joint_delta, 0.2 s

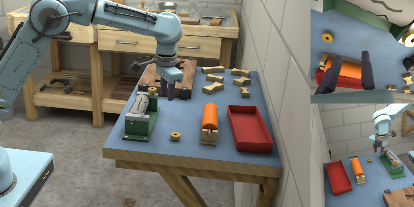R joints -20 28 4 78 -27 88 -35, 563 212 117, 0 1 -100, -55 83 1, 38. Torso joints 370. Camera 683 -867 571, -12 90 -42, 99 15 3

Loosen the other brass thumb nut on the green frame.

R446502452491518512736500
